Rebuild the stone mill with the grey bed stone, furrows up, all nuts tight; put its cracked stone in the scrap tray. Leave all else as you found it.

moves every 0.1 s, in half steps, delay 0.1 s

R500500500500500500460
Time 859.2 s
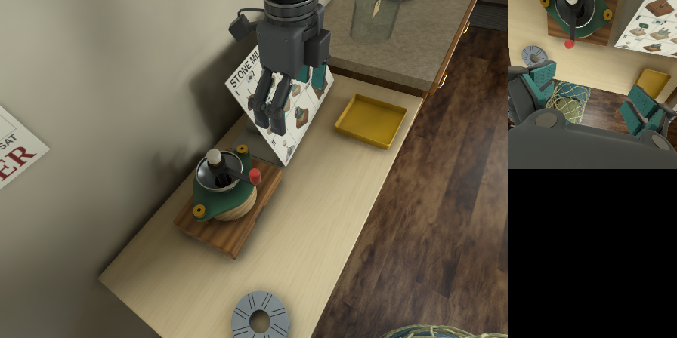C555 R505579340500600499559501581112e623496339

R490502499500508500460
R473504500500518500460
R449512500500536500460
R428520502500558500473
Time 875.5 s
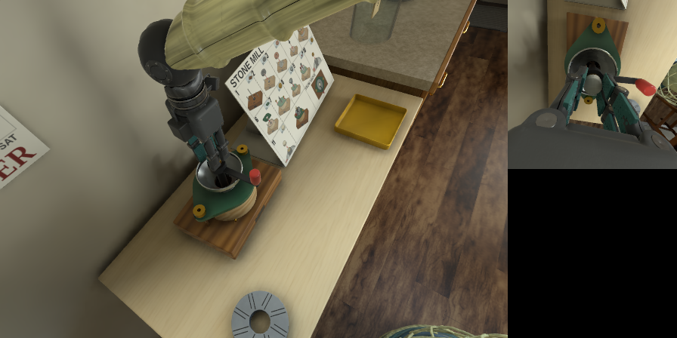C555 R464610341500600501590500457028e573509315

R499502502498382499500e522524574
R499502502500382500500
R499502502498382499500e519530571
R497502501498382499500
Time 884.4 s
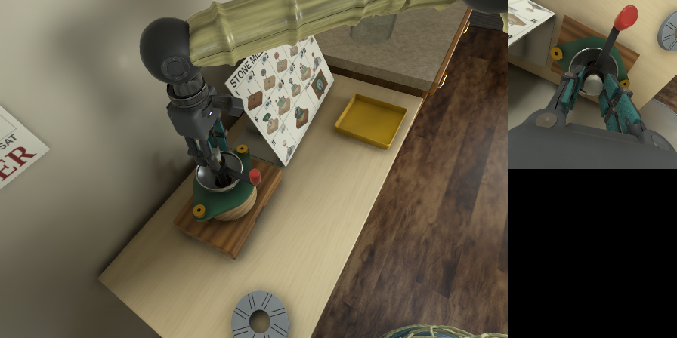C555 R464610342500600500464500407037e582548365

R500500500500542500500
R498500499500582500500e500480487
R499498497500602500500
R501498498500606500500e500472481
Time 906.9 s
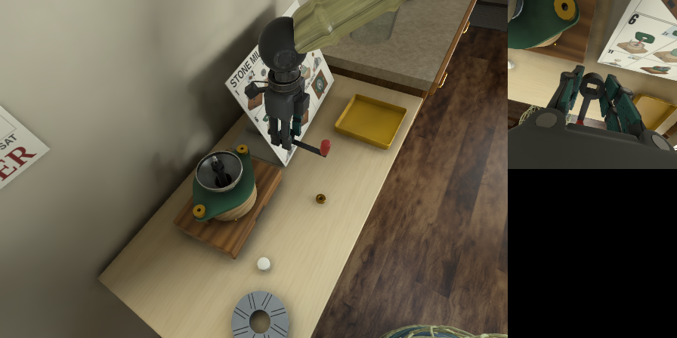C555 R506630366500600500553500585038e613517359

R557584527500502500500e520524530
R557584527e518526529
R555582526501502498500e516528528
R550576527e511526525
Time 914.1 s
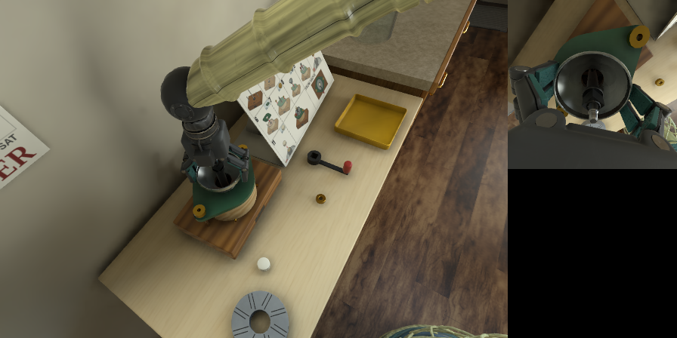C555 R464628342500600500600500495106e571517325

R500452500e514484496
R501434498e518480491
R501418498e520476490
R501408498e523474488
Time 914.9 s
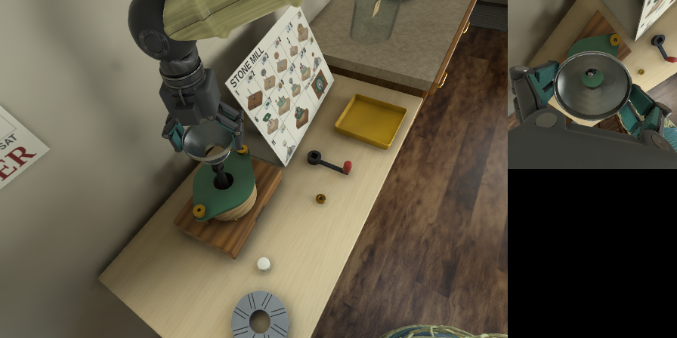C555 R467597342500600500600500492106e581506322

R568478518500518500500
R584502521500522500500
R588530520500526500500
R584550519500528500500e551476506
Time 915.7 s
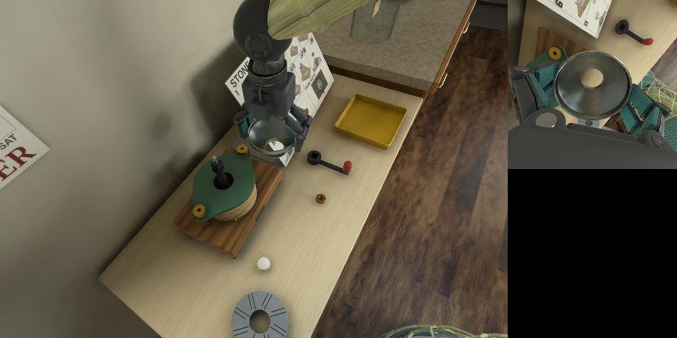C555 R499614351500600500590500457106e600496323

R559584513500520500500
R558586515500518500500e498508514
R556586514500514500500e496512520
R556584514500512500500e492514518
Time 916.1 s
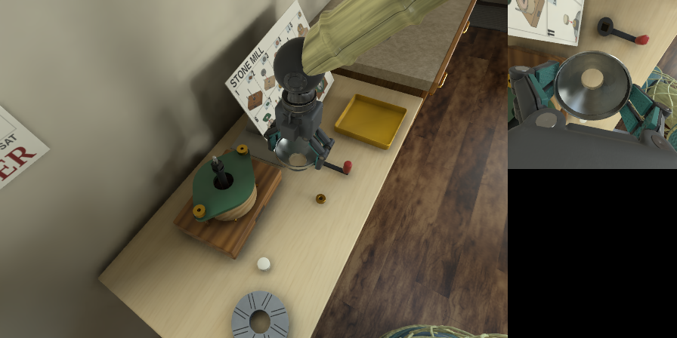C555 R512633354500600500584500446106e600497326

R555584513500512500500e486518518
R548582514500510500500e481520519
R532570510501506498500e476522515
R516556503e475522513
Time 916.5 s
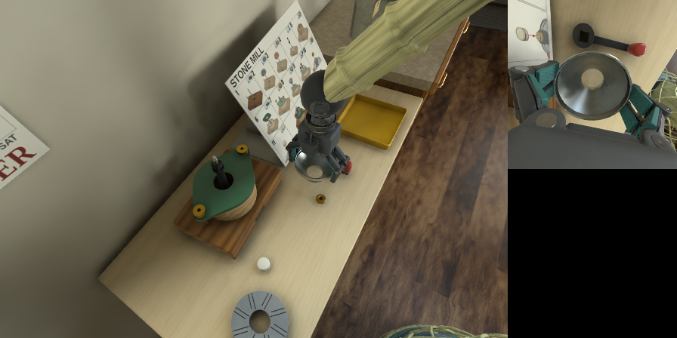C555 R522651357500600500580500440106e596502330

R504538499
R501524498
hold
hold
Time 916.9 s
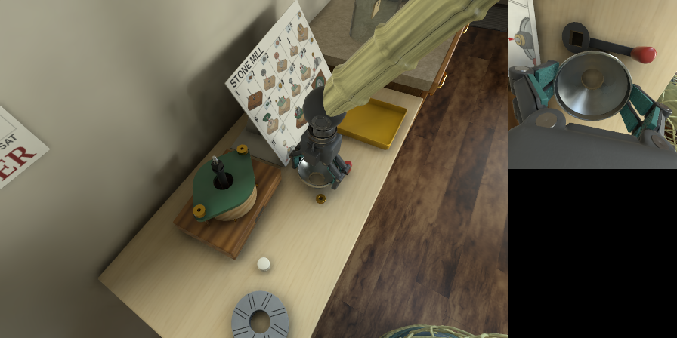C555 R523657357500600500580500440107e593504331

hold
R500500500
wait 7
R500500500500500500510
hold
hold
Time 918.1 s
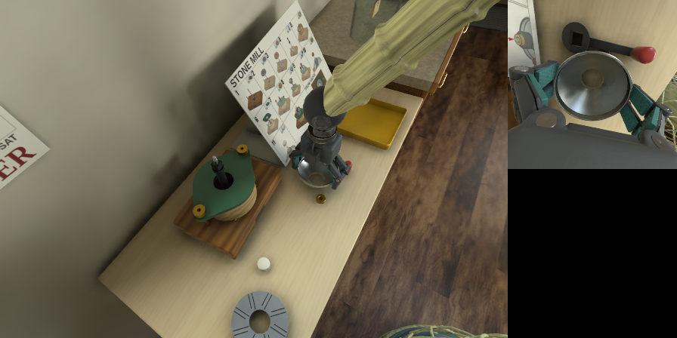C555 R523657357500600500580500440112e593504331

hold
R501496498
R501486498
R498472499
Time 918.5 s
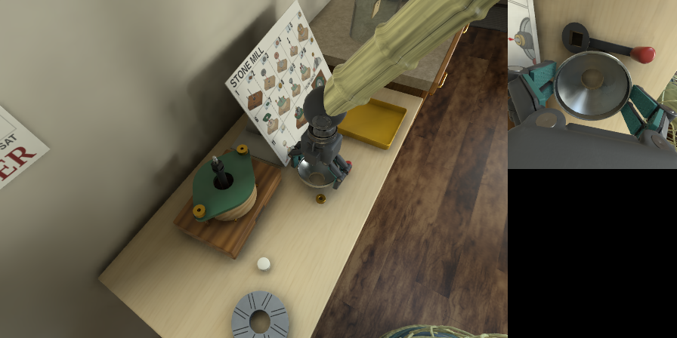C555 R523656357500600500580500440112e593504331

R498456499
R494442500500502500500
R476430503500512500500e523478480
R456426505500522500460e506484475
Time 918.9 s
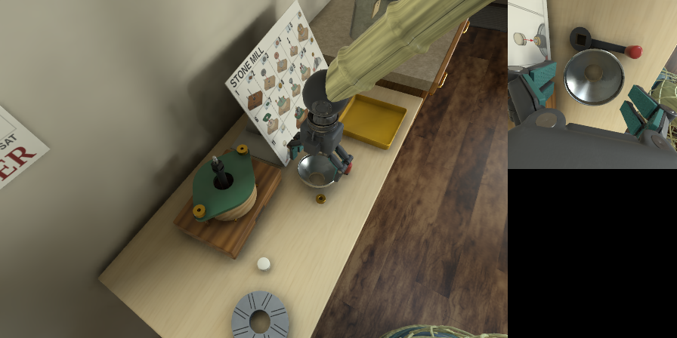C555 R521644357500600500577500437112e598499327

R437430511500534500460e482488465
R427438512500548500460e461496458
R421448510500564500460e443504448
R417458511502572501465e432512442
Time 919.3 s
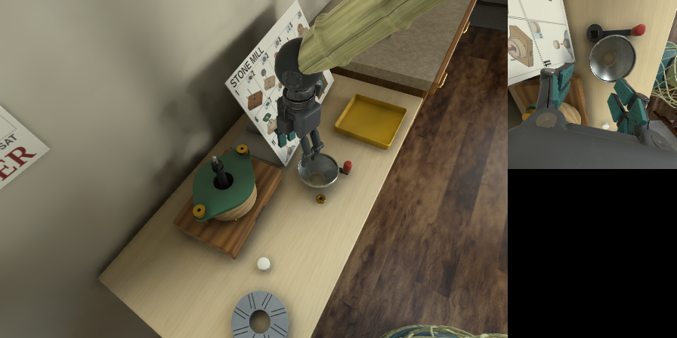C555 R505630360500600500550500413057e591498318

R409468508502564501500e427524453
R403478508502550501500
R405488509500538500500
R413496508499528502500
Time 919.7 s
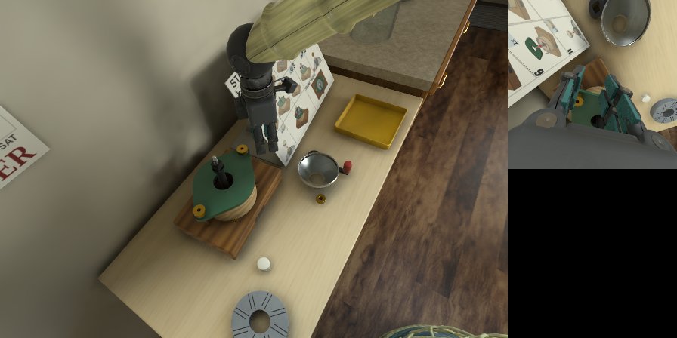C555 R485624361501600500511500401038e575505310

R436506504501516503500
R461510502502508501500
R483508501
hold
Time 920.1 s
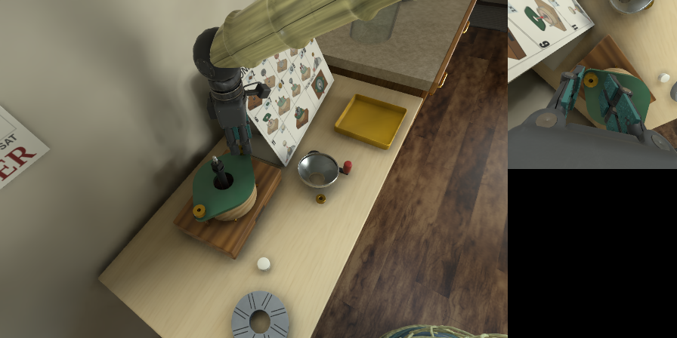C555 R475626362501600500503500400038e567511309

hold
hold
R501516503
R501532503
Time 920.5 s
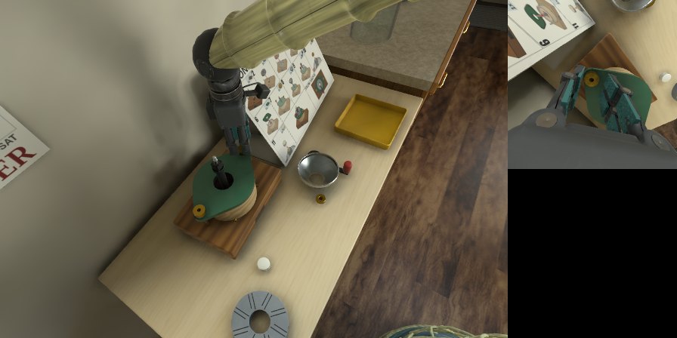C555 R475627362500600500503500400038e566512309

R501536503e495512515
R502528501499500502463e498508514
R502514501e498504506
Re498502499
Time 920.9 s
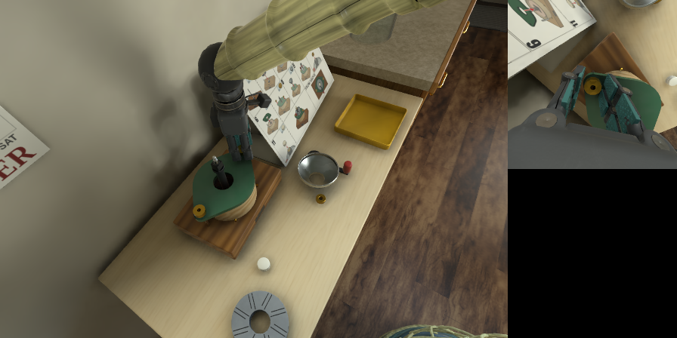C555 R475633363500600500503500400025e565514311

hold
R500500500500492500500
R500500500501452498500
R500500500501410498500e530502556
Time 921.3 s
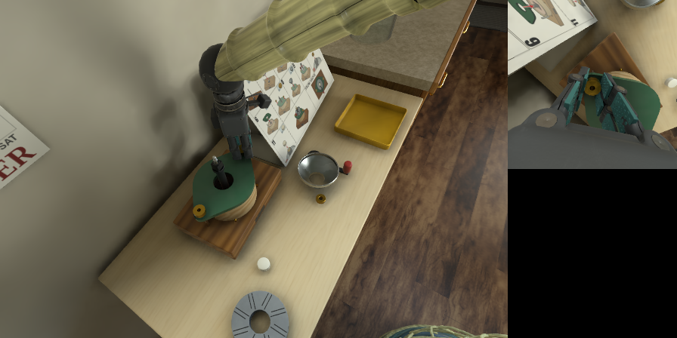C555 R475633363500600500518500402023e566514313

R500500500500390500500
R502500501498388499500
R500500500498388499500e537514573
R500500500498386499500
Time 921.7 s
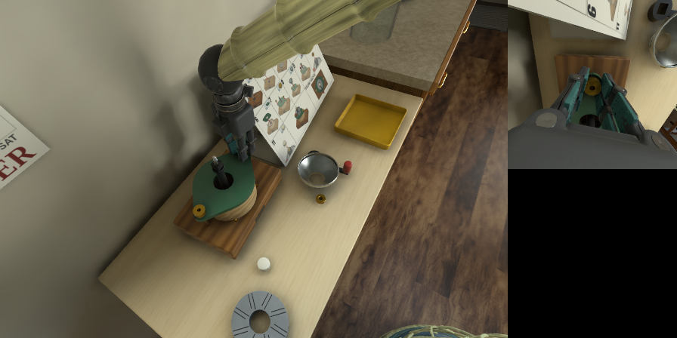C555 R475633363500600501586501448023e574515328

R500500500498386499500
R500500500499388497500e532530569
R500500500497388497500
R502500501497386497500
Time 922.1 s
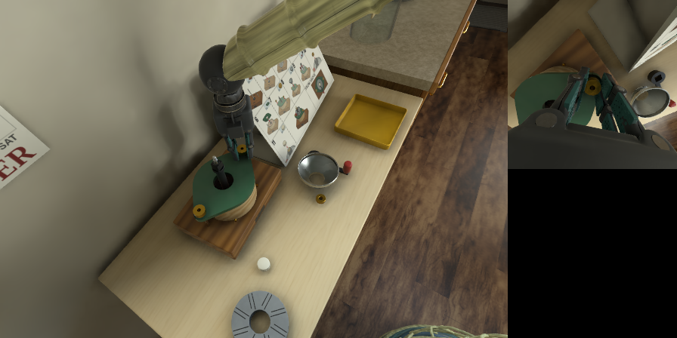C555 R475633363500600501595500532023e581521342

R502500501498386499500
R500500500498388499500e524538556
R500500500499388497500
R500500500499388497500e518540548
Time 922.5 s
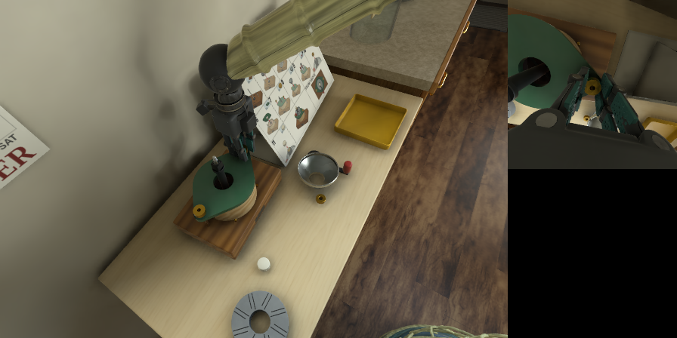C555 R475633363500600500538500593023e586528353

R500500500500386500500
R502500501500386500500
R501500503498390499500e515540538
R501500503499392497500
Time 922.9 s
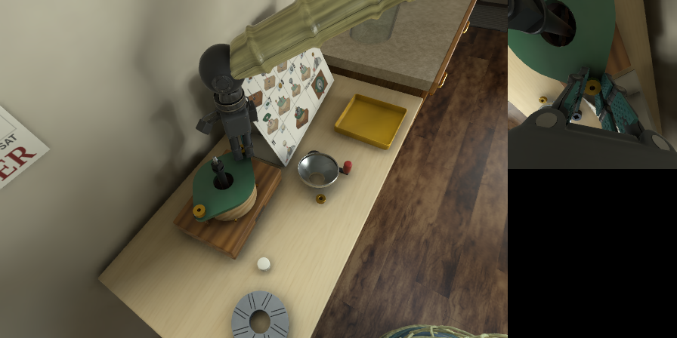C555 R475633363500600500455500589023e590536362

R501500503501392498500e510540533
R499500502500396500510
R501500503498430499500
R501502498499472497500
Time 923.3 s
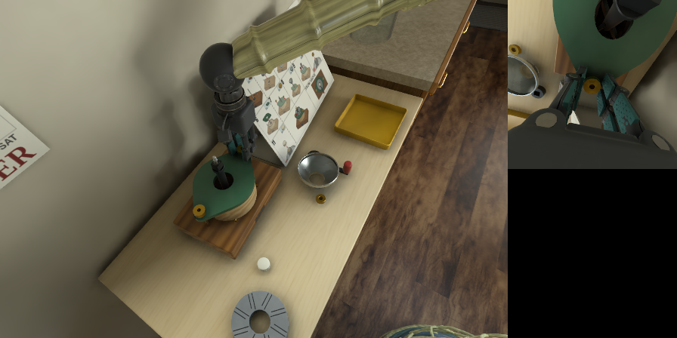C555 R476633364499600500408500539033e592543368

hold
R499500497502502501500
R501498498502536501500
R500498500500580500500e495478484
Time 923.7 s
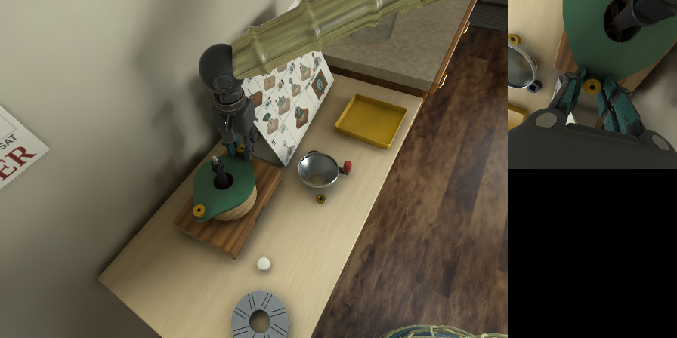C555 R476633364500600501411500546033e591542367

R499500497499604502500
R501500498500608500500
R501498498500608500500e488466467
R499500497502606501500
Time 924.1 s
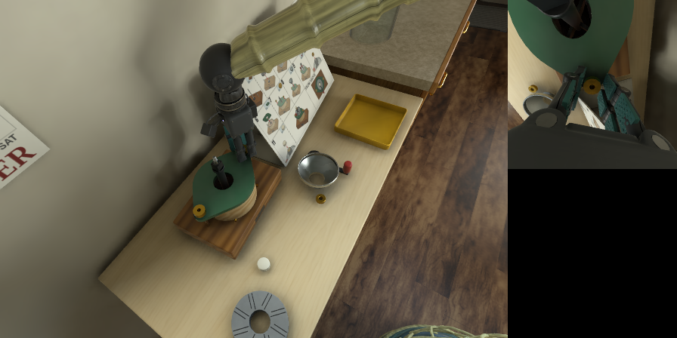C555 R475633363500600500472500596033e589535361

R500500500502606501500e486466464
R500498500500608500500
R500500500500608500500
R499500497502606501500e481466456
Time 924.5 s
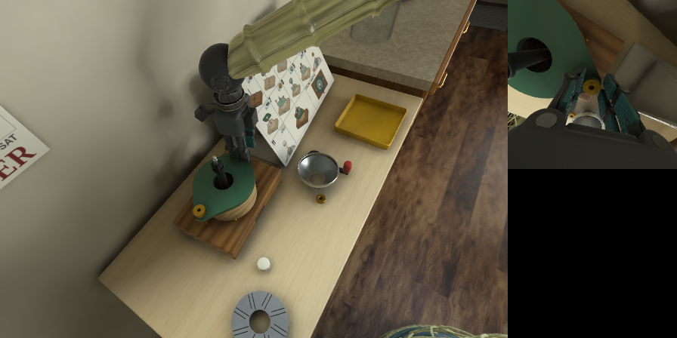C555 R476633363500600500551500586033e585527352

R499500497502606501500
R500498500500606500500
R500500500500608500500e477472448
R501498498502608501500
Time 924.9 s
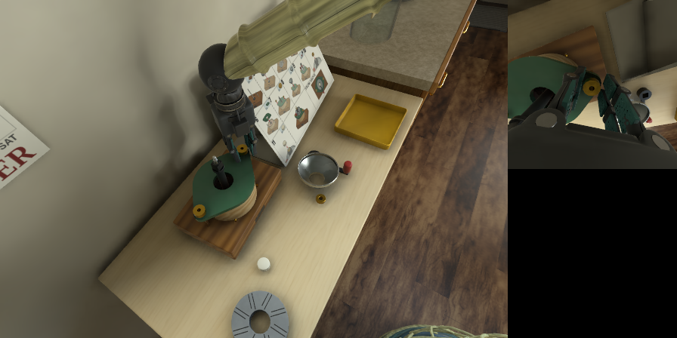C555 R475633363500600500597500523033e580521341

R500498500502606501500
R500498500500606500500e472480443
R498500499502606501500
R500500500502604501486e470484442
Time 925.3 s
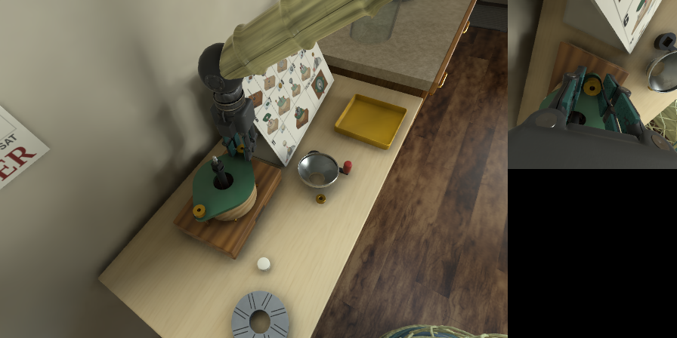C555 R475633363500600500583500445033e574516328

R501498498502570501500
R501500498500528500500
R500500500
R500500500500496500500
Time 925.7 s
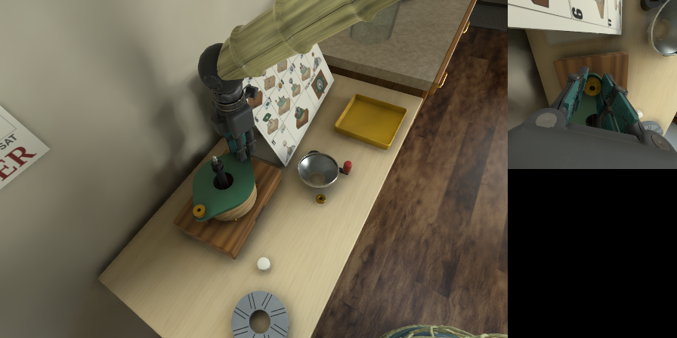C555 R475633363500600500561500421025e571514323

R500500500500462500493
R500500500500420500500
R500500500500396500500e533516561
R500500500498392499500
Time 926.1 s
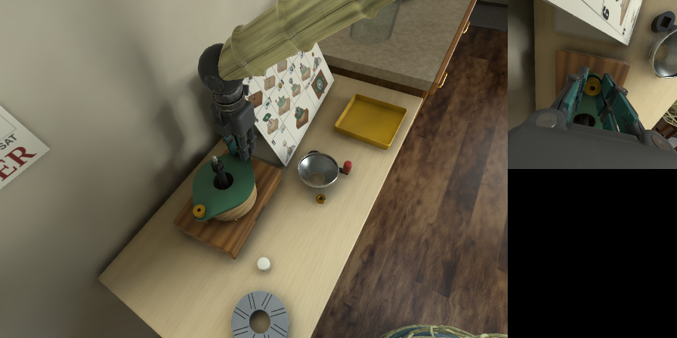C555 R475633363500600501592500461025e576516331

R500500500498394499500
R500500500498392499500e530528564
R500500500498392499500
R502500501499394497500e525536559
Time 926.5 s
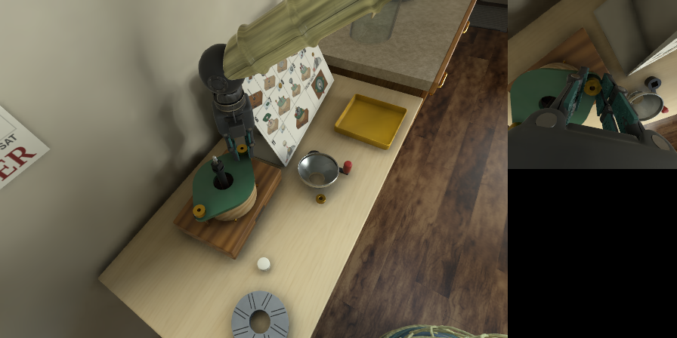C555 R475633363499600501591500540025e582521344

R502500501499394497500
R502500501499392497500
R502500501499394497500e518536548
R502500501499394497500
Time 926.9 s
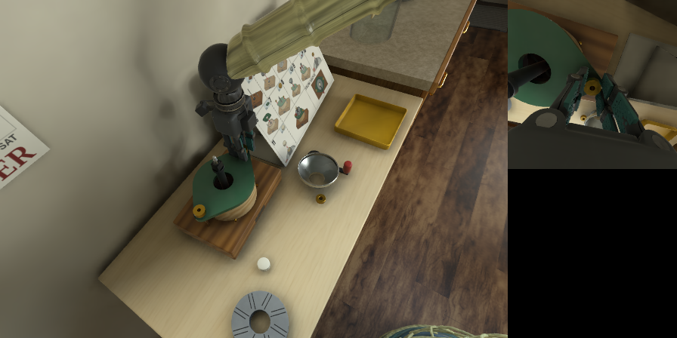C555 R475633363500600500534500594025e586529355

R502500501498392499500
R502500501498392499500e517540539
R501500503500394500500
R501500503498394499500e512538533
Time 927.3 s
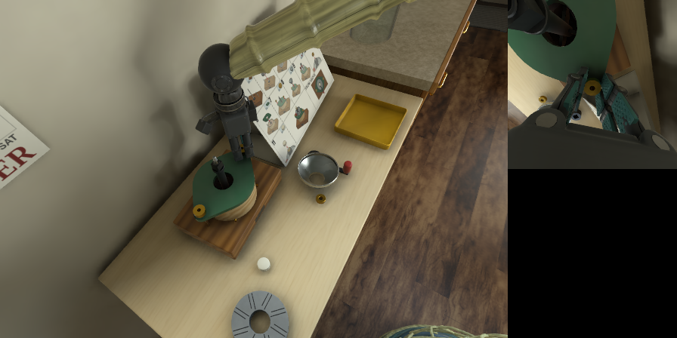C555 R475633363500600500455499589025e590537363

R501500503501394498500
R501500503501396498500e509538530
R501500503499430497500
R501500503498472499500
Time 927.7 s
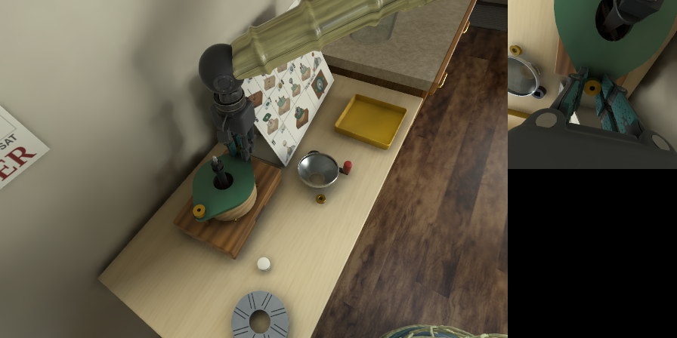C555 R475633363500600500408500539025e592544368

hold
hold
R500500500500500500500
hold
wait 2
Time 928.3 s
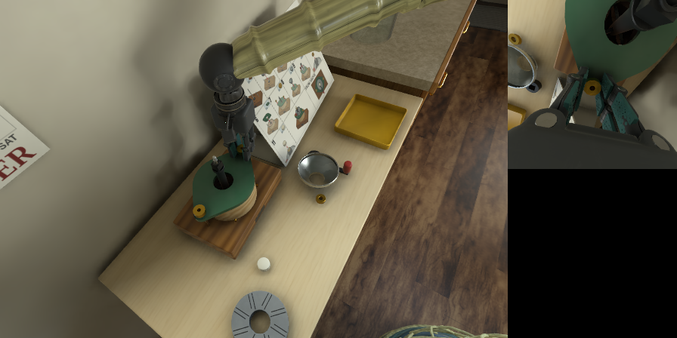C555 R476633363499600500406500535025e592544369

R500500500500500500500
hold
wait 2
R500500500500502500510
R500500500500502500508
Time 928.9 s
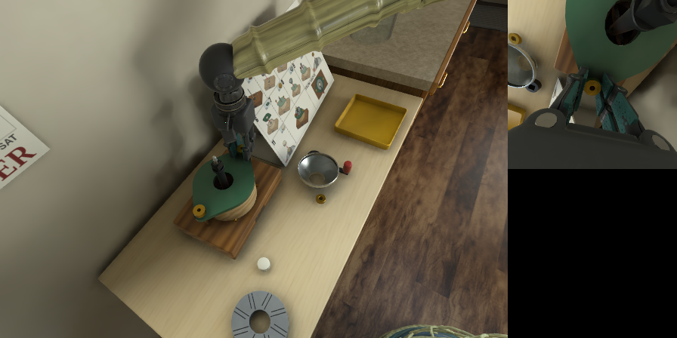C555 R476633363499600500406500535030e592544369

hold
hold
R499500497500506500500
R501500498501544498500e489462469
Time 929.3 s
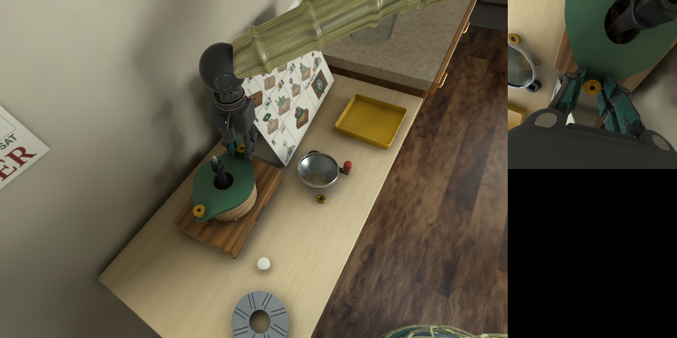C555 R475633363499600500407500537033e592544369

R502500501500584500500
R500498500502604501500
R500500500502608501500
R500498500500608500500e483462461
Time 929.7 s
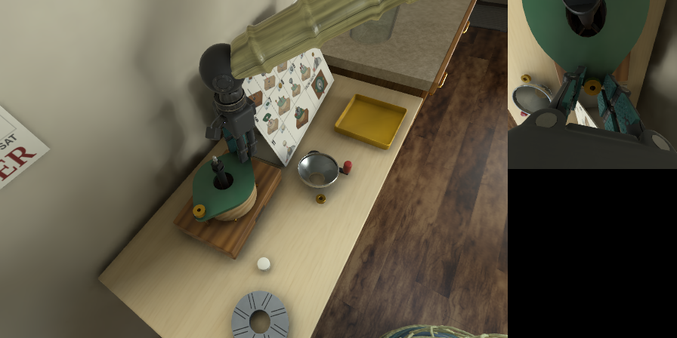C555 R475633363500600500454500589033e588533359

R501498498500606500500
R500498500500606500500e483468461
R499500497500608500500
R500500500502608501500e479468453
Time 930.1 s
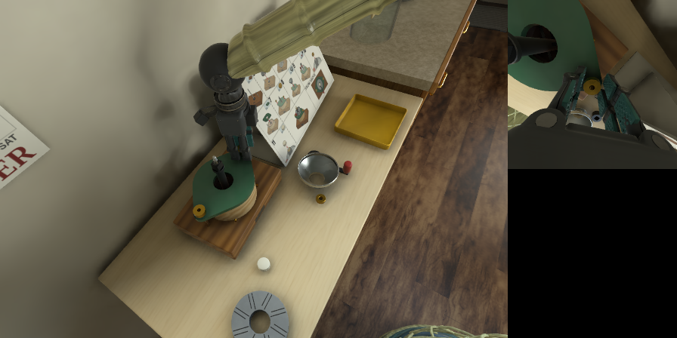C555 R475633363500600500534500594033e585526350

R501498498502606501500
R501498498500606500500
R501498498500608500500e474472445
R498498499502608501500
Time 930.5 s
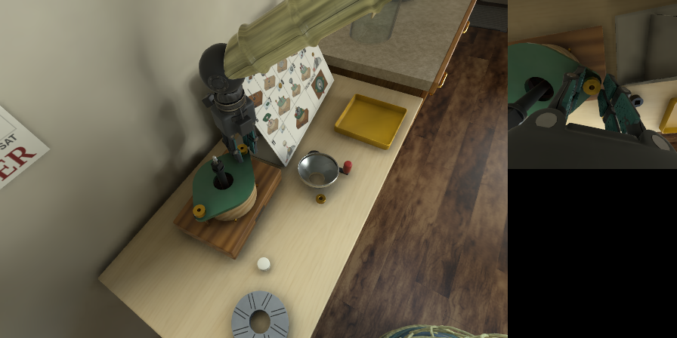C555 R475633363500600500592500540033e580519339

R501500498502606501500
R501498498500606500500e470482442
R501498498500606500500
R500500500502606501500e467488439
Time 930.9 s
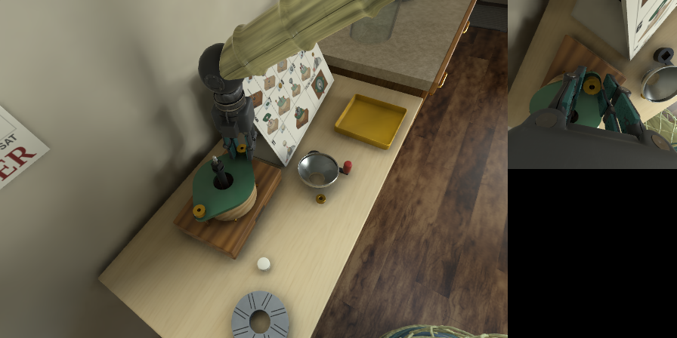C555 R475633363500600500592500461033e573515325

R498500499502602501486
R498498499500566500500
R500498500500524500500
R502500501
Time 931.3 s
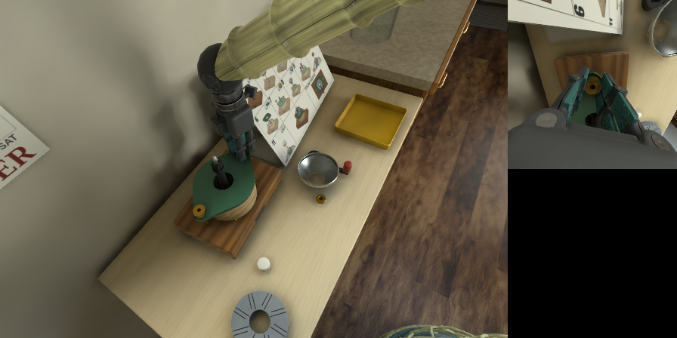C555 R475633362500600500562500421024e569514317

R500500500500494500500
R501500498500458500495
R501500498500416500500
R502500501500396500500e535510566
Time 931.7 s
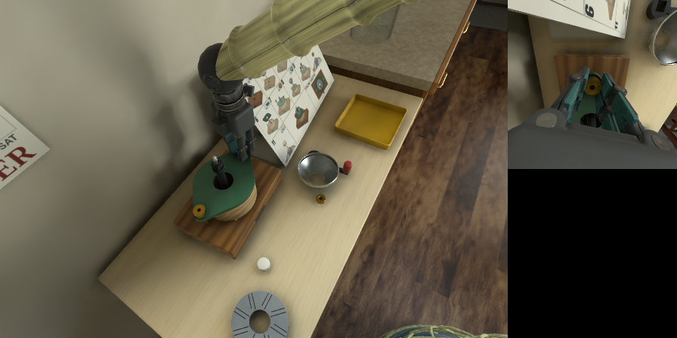C555 R475633362500600501583500444023e571514321

R502500501498392499500
R500500500498392499500
R500500500498392499500e531524567
R500502500498394499500
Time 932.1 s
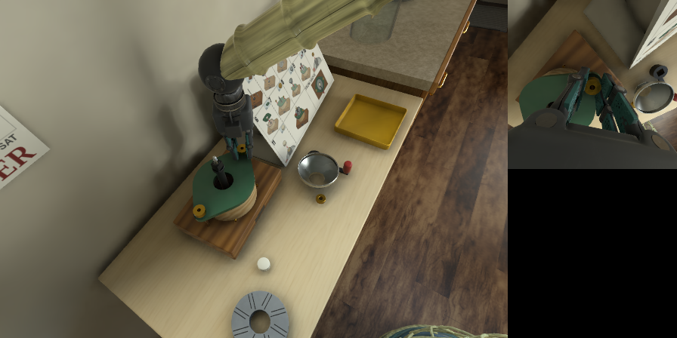C555 R475633363500600501597500523023e578518336

R500502500498394499500e528530564
R500502500498392499500
R500502500498392499500e524536556
R500502500498394499500
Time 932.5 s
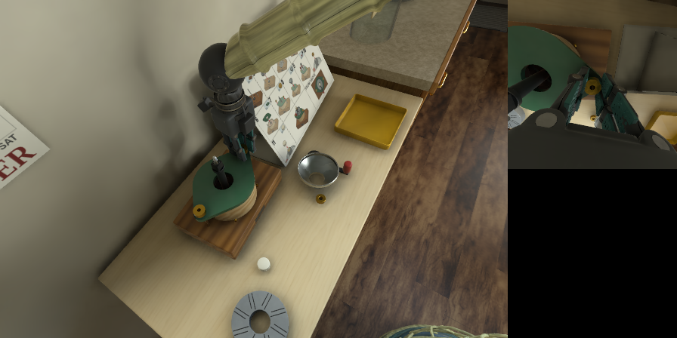C555 R475633363500600500550500587023e584524348

R500502500498394499500e519538550
R500502500500392500500
R500502500500392500500e517538545
R500502500498394499500
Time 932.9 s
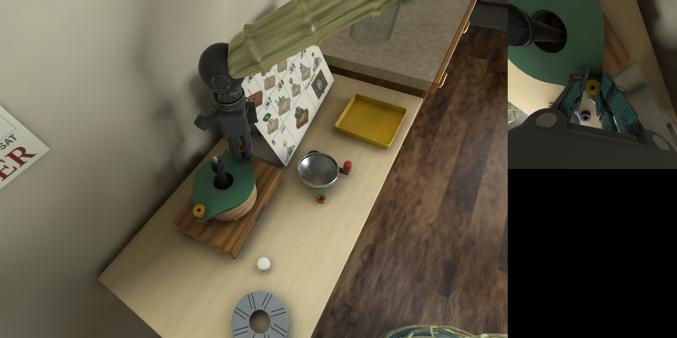C555 R475633363500600500471499596023e588532358

R500502500498394499500e513540538
R500502500500392500500
R500502500500396500500e511536531
R500502500501434498500
